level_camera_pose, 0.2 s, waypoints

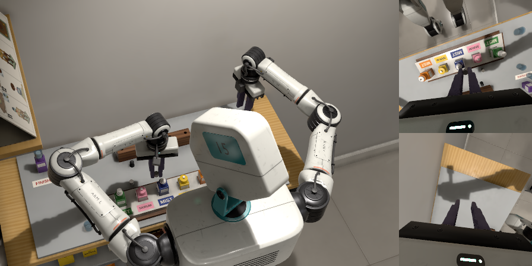R 262 1569 1285, 0 100 0, 49 0 -87, 36. L -39 1580 1004, -1 100 0, -98 0 -18, 15. Base. Camera 1728, 5 80 60, 100 -7 0
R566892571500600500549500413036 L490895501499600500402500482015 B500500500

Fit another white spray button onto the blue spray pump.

L495895500500600500402500482008
